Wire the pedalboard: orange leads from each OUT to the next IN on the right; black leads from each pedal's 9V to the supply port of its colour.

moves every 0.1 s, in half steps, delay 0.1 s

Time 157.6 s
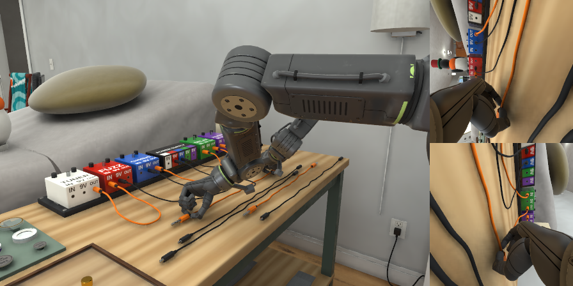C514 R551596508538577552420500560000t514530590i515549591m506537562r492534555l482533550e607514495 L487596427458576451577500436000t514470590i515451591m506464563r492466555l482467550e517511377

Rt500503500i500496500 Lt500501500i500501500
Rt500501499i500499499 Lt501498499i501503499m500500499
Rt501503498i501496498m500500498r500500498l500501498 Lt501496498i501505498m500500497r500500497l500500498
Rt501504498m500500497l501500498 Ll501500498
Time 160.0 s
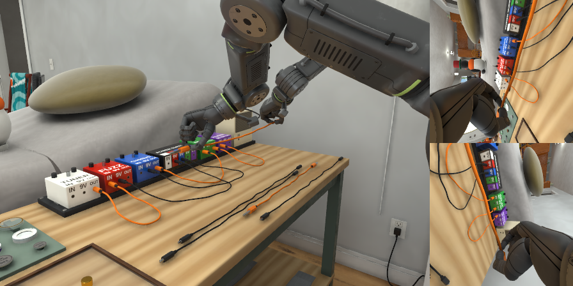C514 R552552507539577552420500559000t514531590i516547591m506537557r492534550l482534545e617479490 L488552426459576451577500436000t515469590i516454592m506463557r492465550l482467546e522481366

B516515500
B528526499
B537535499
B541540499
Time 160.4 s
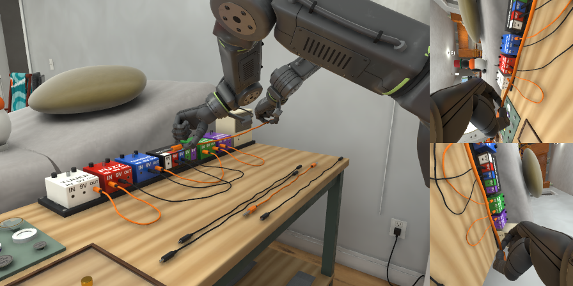C514 R545552507538577551420500560000t514531590i516547591m506537557r492534550l482534545e608479489 L481551426458576451577500436000t515469590i516454592m506463557r492465550l482467546e514481365

B541540500
B537536499
R510496499 B530529499
B519519499
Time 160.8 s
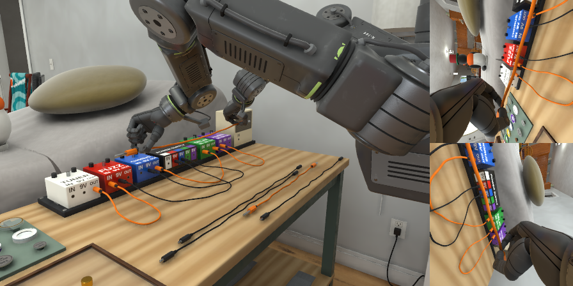C514 R520552503539576552420501560000t514531590i516547591m506537557r492534550l482534545e586479486 L456553423459577451577500436000t515469590i516454592m506463557r492465550l482467546e491481362

B508508500
hold
hold
hold
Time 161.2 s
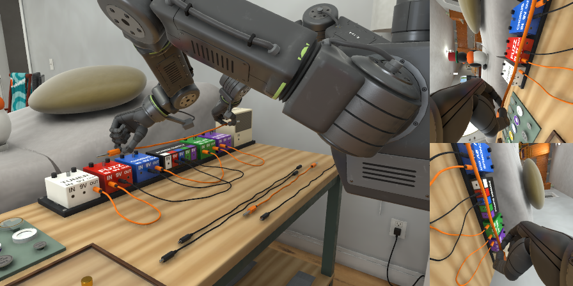C514 R514552503539576551420500560000t514531590i516547591m506537557r492534550l482534545e579478486 L450552422458577451576500436000t515469590i516454592m506463557r492465550l482467546e484480362

hold
hold
hold
hold
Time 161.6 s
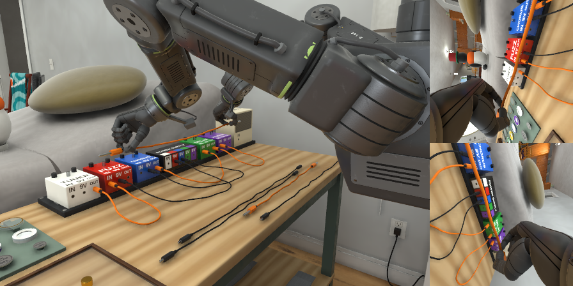C514 R514552503539576551420501560000t514531590i516547591m506537557r492534550l482534545e579479486 L450552422459576451576500436000t515469590i516454592m506463557r492465550l482467546e484481362

hold
hold
hold
hold
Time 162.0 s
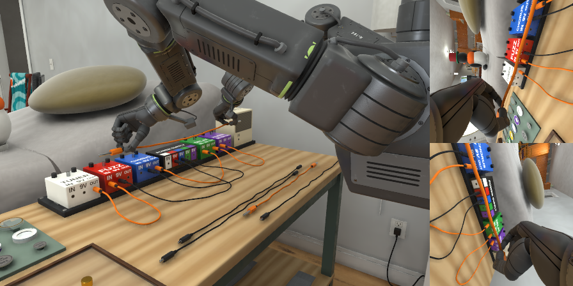C514 R515552503539577551420500560000t514531590i516547591m506537557r492534550l482534545e579479486 L450552422458576451576500436000t515469590i516454592m506463557r492465550l482467546e484481362

R485498489500490500500 L505498512500510500500
R466500477500478500500 L510500527500522500500
R447502466500466500500 L515504541500534500500
R435504461500458500500 L516508547500540500500
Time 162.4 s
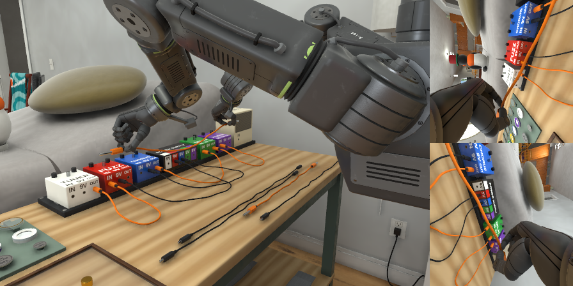C514 R512552502537577553417501556000t514531590i516547591m506537557r492534550l482534545e578479485 L451552424456576452574500432000t514469590i516454592m506463557r492465550l482467546e484481362

R431506458500454502500 L516514549500544500500
R431506458500452502500 L516518549500546500500
R435510461500450502500t500503499e487532509 L514524547502546500500e481536492
R439512463500450502500i501497499e491542517 L515526545502546500500e475550486
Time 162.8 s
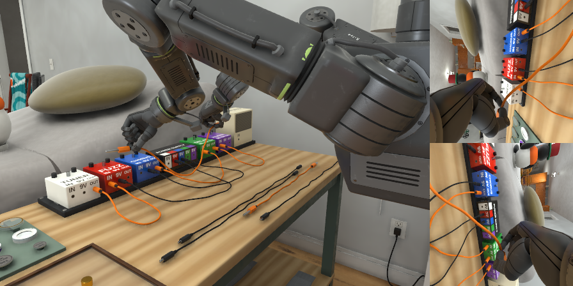C514 R501553496523576560406501535000t514531590i516547591m506537557r492534550l482534545e575481484 L453554432446576464556499417000t514469590i516454592m506463557r492465550l482467546e483483363

R442514467500450502500t501504498m500500499r499501500e496550524 L513530543502546500500t501496498i501504498e471558482
R444516470500450502500i501496498r499501499l500500499e495544518 L511532541502548500500m500500499l500499499
R448516472500450502500t501504498m500500498 L509536539500548500500t501495498i501505498r499500499
R452518474500452502500r500501498 L507538537500548500500m500499498
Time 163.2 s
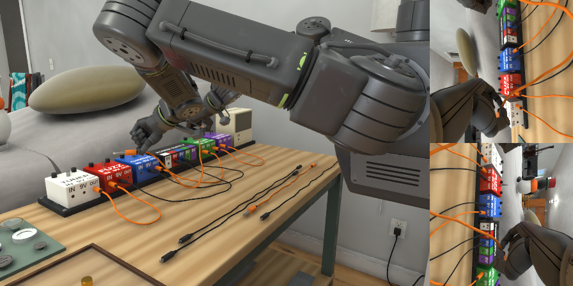C514 R490556490505577564400501508000t515531590i516546591m506537556r491535550l482534545e574487487 L454559441439576479532500405000t515469590i516454592m506463557r492465550l482466546e479490361

R456520476500452502500 L507540533500546500500r500499498l500500499e492524499
R458522479500452500500 L506542531502546500500e494522504
R459522481500450500500l500501499 L504542528502546500500
R461522483500450500500e495530508 L504542528502546498500
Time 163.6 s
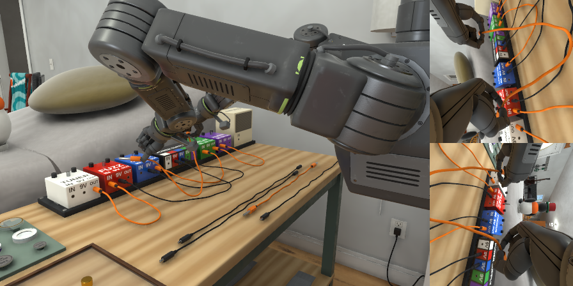C514 R481559486488577563402500481000t515531590i516546591m506537555r492536548l482534544e573491488 L455566447435576496506500400000t515469591i516454592m506462555r492464548l482466544e478494360

R465522487500450502500e497538512 L500542526500546498500
R467524489500452502500e495534508 L500542524500546500500
R470524494498452502500e490526501 L498542522500548500500
R472524494498452500500e481512490 L496538520502548500500
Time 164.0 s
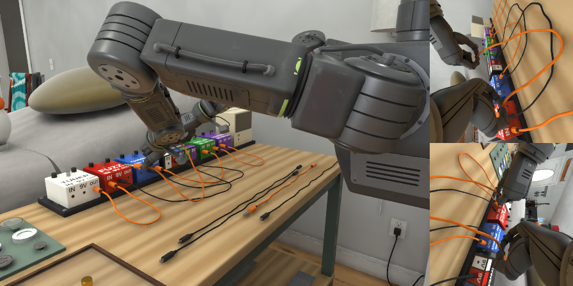C514 R474563484471577557411501454000t515531590i516546591m506537555r492536548l482535543e572496489 L455573452437577512480500402000t515469591i516454592m506462555r492464548l482466544e477499361

R472524496500452502500e466488471 L495538518502546500500
R470518498500454506500e443458439 L493534515500544500500
R476512502500458504500e446464444 L493530513500540500500
R486510505500462502500t500503499i500498499l500499501e461486461 L493524510500536500500
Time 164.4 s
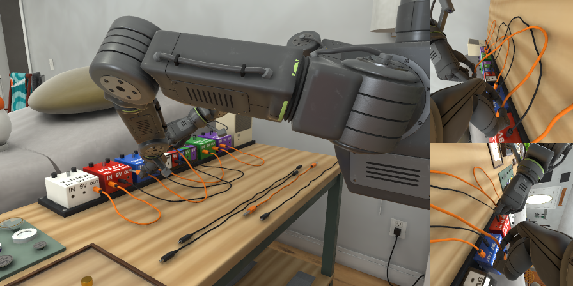C514 R469568483456577547427500432000t515531590i516546591m506537555r492536548l482535543e568495486 L455580456442576529455500411000t515469591i516454592m506462555r492464548l482466544e477502363

R492516505500472496500m500500501r500499501e475514482 L491522509500526500500
R489524507r500499502l501499502e479530490 L489522513500516500500t500496498i500504498
R487518507500494498500m500500502 L489520513t500497499i500503499m500500501r500501501
R492510503 Lr500501502l501500501
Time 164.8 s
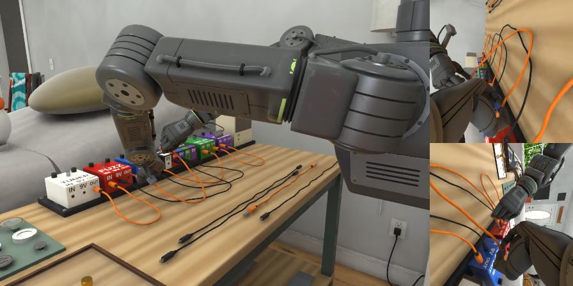C514 R465570484449576539440500420000t514531590i516546591m506537555r492535549l482534545e562494481 L453584459448577538441500420000t515469591i516454592m506462555r492464548l482466544e478505367

Lm500501502
Li501503498
R502498500
hold
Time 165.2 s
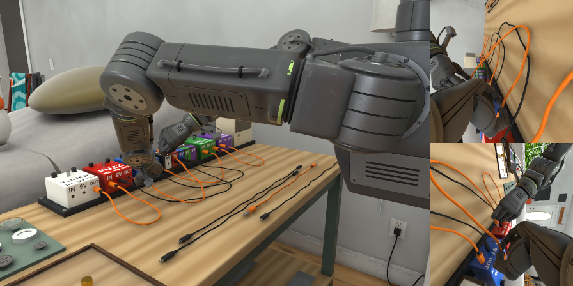C514 R464571484449577538440500420000t514531590i516547591m506537557r492535550l482534545e561496481 L452585460449577539440500420000t515469591i515454592m506463556r492465550l482466545e478506368

hold
L500500500
L498500502500502498500
L498500502
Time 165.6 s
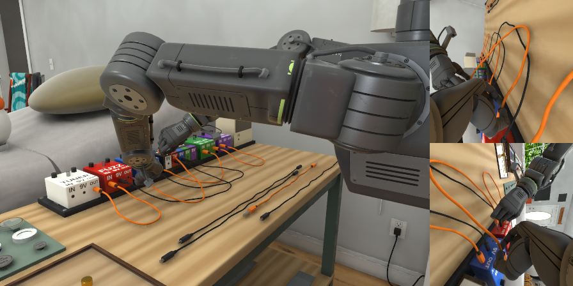C514 R464572484449577538440500420000t514531590i516547591m506537557r492535550l482534545e561496481 L452586460449577538440500420000t515469591i516454592m506463557r492465550l482466545e478507368

L496500502498502498500
L496500504
R502498498 L494498506
L494498506
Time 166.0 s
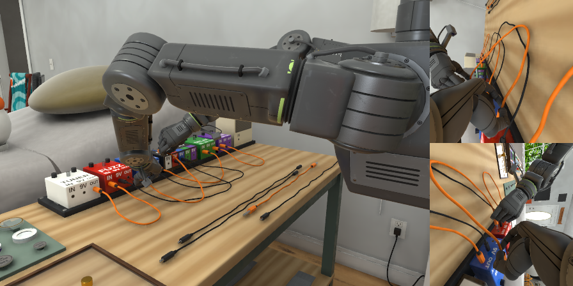C514 R464572484449577538440500420000t514531590i516547591m506537557r492535550l482534545e561496481 L451586460450578539439500421000t515469591i516454592m506463557r492465550l482466545e478507370

L492498505
L492498505
L494498506
L496498504
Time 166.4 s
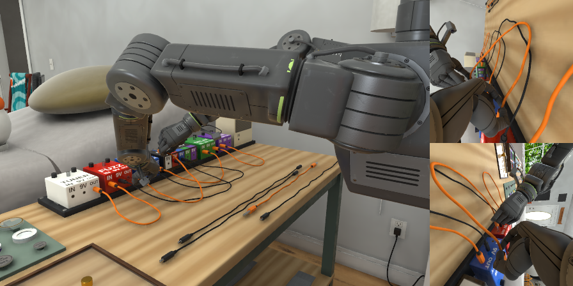C514 R464572484449577538440500420000t514531590i516547591m506537557r492535550l482534545e561496481 L449586462450578538439500421000t515469591i516454592m506463557r492465550l482466545e479507372

hold
L500498500
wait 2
L496498504
L489498509
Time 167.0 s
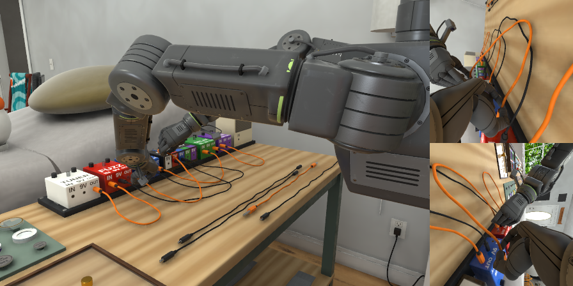C514 R464572484448577538440500420000t514531590i516547591m506537557r492535550l482534545e561496481 L449586462450578538439500421000t515469591i516454592m506463557r492465550l482466545e480507373

L483498513
L481498515
L481500515e506526523
L479498514
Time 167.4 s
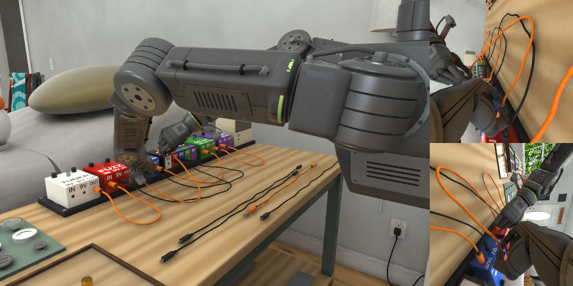C514 R464571484448577538440500420000t514531590i516547591m506537557r492535550l482534545e561496481 L447586464450578538439500421000t515469591i516454592m506463557r492465550l482466545e481508375

L477498514t499496498i500504498
L475498516t498495498i500505498m500500499
Lt499494498r500500499
Lm500499498l500500499
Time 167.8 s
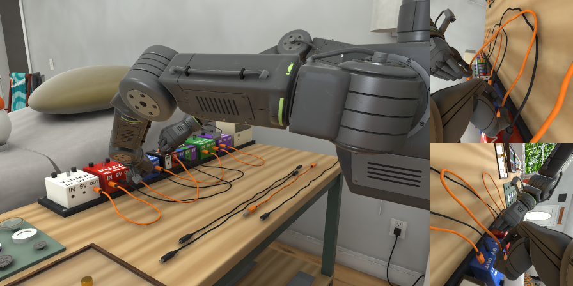C514 R464571484448577539440500420000t514531590i516547591m506537557r492535550l482534545e561496480 L444586466450578539439500421000t516469590i516454591m506463557r492465550l482466545e482511378

L494498500r499499498
L500498496e495504490
L504498494e493502485
L509498493e493502487
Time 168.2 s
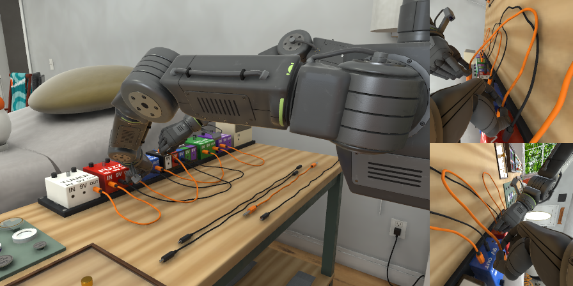C514 R464571484448577539440500420000t514531590i516547591m506537557r492535550l482534545e561496480 L444586466450578539439500421000t516469590i516454591m506463555r492465549l482466544e482512378

Lm500500499e496502494
hold
Lt500496498i501504498
Lm500500501r500500501
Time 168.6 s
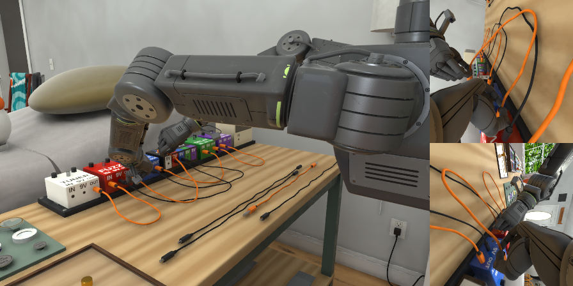C514 R464572485449577538440500420000t514531590i516547591m506537557r492535550l482534545e561496481 L444586466450578538439500421000t515469591i515454592m506462554r491464548l482466544e480511376

Li501505497
Lt500495497
Lt500496497i500504497
L506498496t500500498i500500498m499501503r500500502l500500502
L506496494t500504499i499495499r501503504l500501503
L508492495t500505500i499493500m499501506r500501503
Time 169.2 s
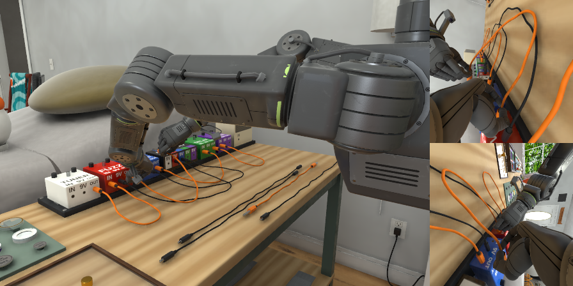C514 R464572484449577538440500420000t514531590i516547591m506537557r492535550l482534545e561496481 L444586465450578538439500421000t514470590i516453591m505463556r491464550l482466545e480511376

R501498490 L509478493t500505501l501502503e495492488
R498502476 L509458489m500500504r500500502e495472484
R490512451 L506440476502500502500t500501500r500501502
R484526425 L499430460r500501502l500500501
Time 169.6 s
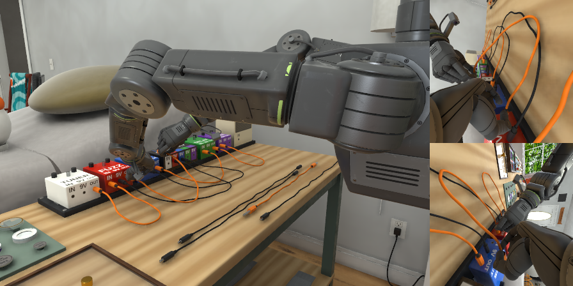C514 R464572483448577538440500420000t514531590i516547591m506537557r492535550l482534545e561496480 L445583465450578538439500421006t514474591i515447592m505464561r491466553l482468548e480509373

R480544416 L486436445r500500502
R480560426 L473452434
R484564453 L465470435500498500500l500499501
R490556477 L468484447
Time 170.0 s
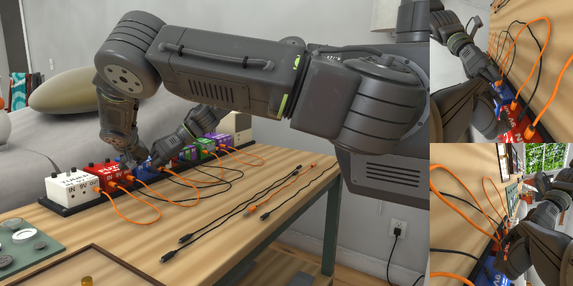C514 R460578471449577539440500420000t514531590i516547591m506537557r492535550l482534545e557501477 L444573457449577539439500420007t514474590i515446592m505464562r492466555l482468549e478500365

R497536492 L477492464
R500518498
hold
hold
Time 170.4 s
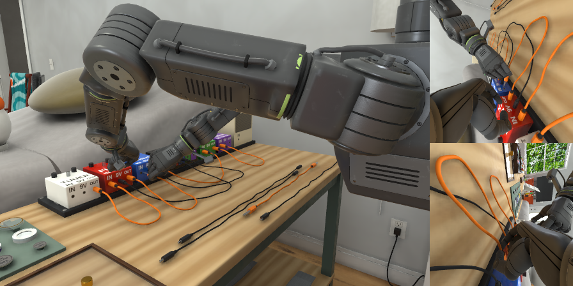C514 R459585469449577539440500420000t514531590i516547591m506537557r492535550l482534545e555508477 L439571450449577539440500420007t514474590i515446592m505464562r492466556l482467550e477499359

L502498498
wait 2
R502500502498500498500
R498500504496498496500
R496498506
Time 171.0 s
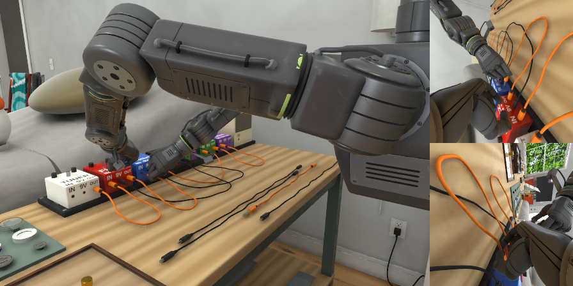C514 R459586469449577538440500420000t514531590i516547591m506537557r492535550l482534545e555508477 L439571450449577539440500420007t514474590i515446592m505464562r492466556l482467550e477499359

R493498508498498496500
R491498507
R491498507
R491498507
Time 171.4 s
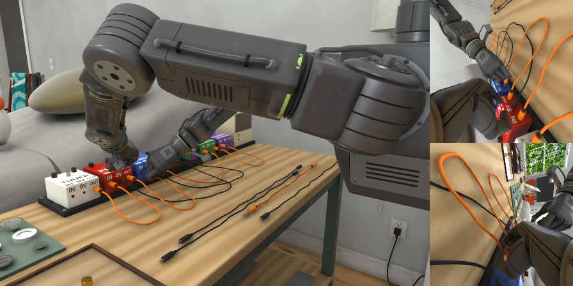C514 R457586470450579537441500419000t514531590i516547591m506537557r492535550l482534545e552507474 L439571450449577539440500420007t514474590i515446592m505464562r492466556l482467550e477499359

R494498506
R496498504e496514498
Re502512502
R502498502
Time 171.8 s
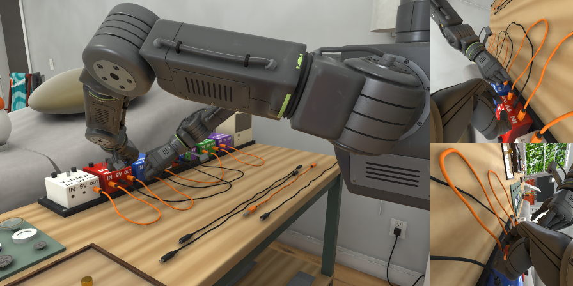C514 R455586471450579537441500419000t514531590i516547591m506537557r492535550l482534545e551508472 L439571450449577539440500420007t514474590i515446592m505464562r492466556l482467550e477499359

hold
hold
hold
R496498504
R489498509
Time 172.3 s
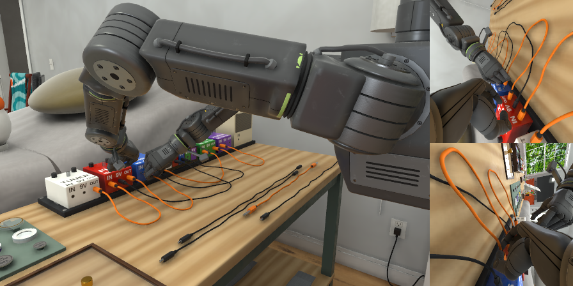C514 R455586471450579537441500419000t514531590i516547591m506537557r492535550l482534545e552509473 L439571450449577539440500420007t514474590i515446592m505464562r492466556l482467550e477499359

R485498513
R483498515
R481498517
R479498518
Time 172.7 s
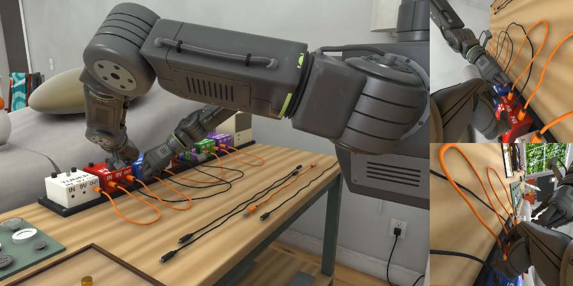C514 R454586472450579536441500419000t516531590i516547591m506537557r492535550l482534546e550510471 L439571449449577539440500420007t514474590i515446592m505464562r492466556l482467550e477499359

R479498518i501496499
R476496520t498504499m500500499
Rr500501499l500500499
Rm500500498l500501499
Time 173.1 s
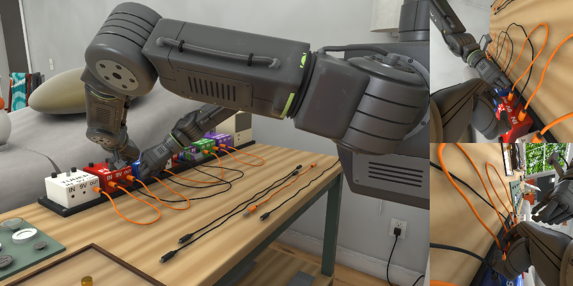C514 R451586474450579536441500419000t518530590i517546590m506537557r492535550l482534545e548513468 L439571449449577539440500420007t514474590i515446592m505464562r492466556l482467550e477499359

R498498506i500497499r500501498e504506506
R508498499e509498513
R510498497e511498517
R513498493
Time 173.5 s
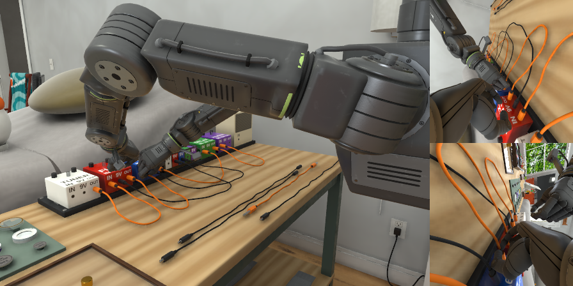C514 R450586475450579537441500419000t517530590i516546591m506537555r492536549l482535544e548514468 L439571450449577539440500420007t514474590i515446592m505464562r492466556l482467550e477499359

Rt499505498l500500499
R508496495t499504498
Ri500497499r500500501l500499500
hold
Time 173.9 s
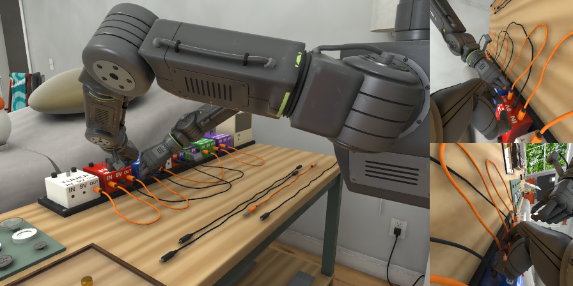C514 R451586475450579537441500419000t515531591i516546591m506537555r492536548l482535544e549513470 L439572450449577538440500420007t514474590i515446592m505464562r492466556l482467550e477498359

Rt501505497i500496498
hold
Ri501497498
R506498496t500501499i500501499m500500502r500500502l500500502 L504498498
R506496496t500496499i499505499m500500506r500497504 L506496498
R508492495t500495500i499507500m500499506r500499503l501499505 L506494496
